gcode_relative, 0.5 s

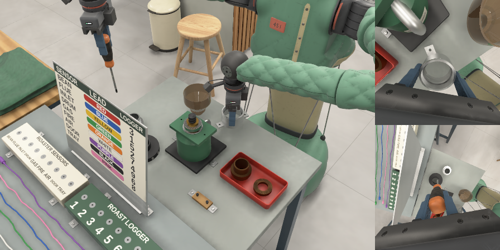R 768 -305 403, 0 1 -100, -91 -41 -1, 29. L 529 -26 78, 0 0 -100, -89 -45 0, 76. Camera 1343 394 989, -55 -42 -72, -56 83 -5

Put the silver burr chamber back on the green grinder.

T1 G91 G1 X-0.6 Y-0.4 Z0.3 A0.0 B0.0 C0.0 S23.4
T2 G91 G1 X12.4 Y-5.1 Z112.2 A0.0 B0.3 C37.4 S66.1
